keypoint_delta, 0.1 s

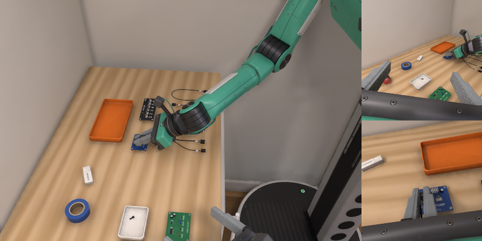R -132 734 708, -83 56 10, 9 -3 100, 7. L 25 542 300, -67 17 72, 74 23 64, 110. Camera 1665, 0 68 74, 100 0 0

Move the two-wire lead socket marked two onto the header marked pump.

R500494500500500507499501493 L500500500501500500501499500
